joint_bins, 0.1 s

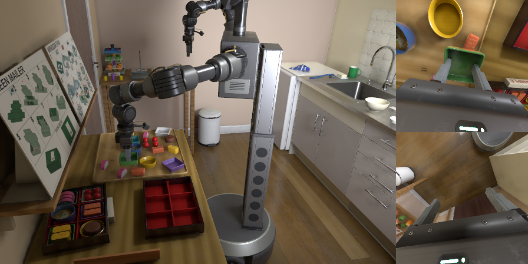R joints -9 127 12 122 -69 31 135, 364 -483 348, 0 0 -100, 0 100 0, 110. L joints 92 59 -112 91 -70 1 138, 491 483 87, 0 0 -100, -28 96 0, 50. Torso joints 818. Base. Camera 79 1567 753, 9 -90 -43, -99 -11 2

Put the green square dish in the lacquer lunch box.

128 128 128 129 128 128 128 255 130 139 125 129 128 128 118 125 129 128 128 128
